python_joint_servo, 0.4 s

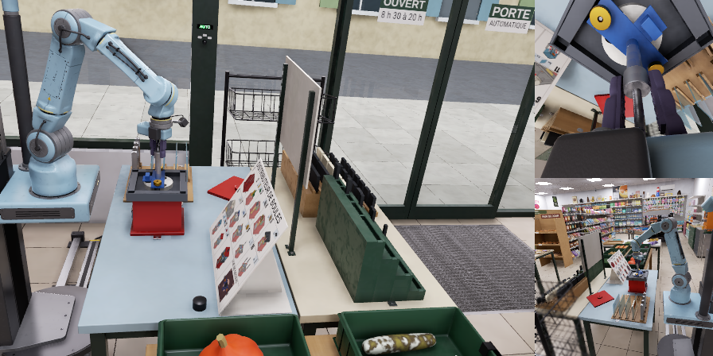R joints 24 12 -4 113 -17 64 81, 425 -191 1055, 0 -1 -100, -81 59 -1, 24. Torso joints 501. Base. Camera 433 -1578 1625, 22 88 -42, 98 -20 9
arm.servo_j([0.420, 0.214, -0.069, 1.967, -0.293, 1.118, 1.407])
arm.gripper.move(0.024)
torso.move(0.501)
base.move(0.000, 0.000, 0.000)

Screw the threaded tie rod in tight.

arm.servo_j([0.409, 0.217, -0.087, 1.963, -0.283, 1.119, 1.504])
arm.gripper.move(0.000)
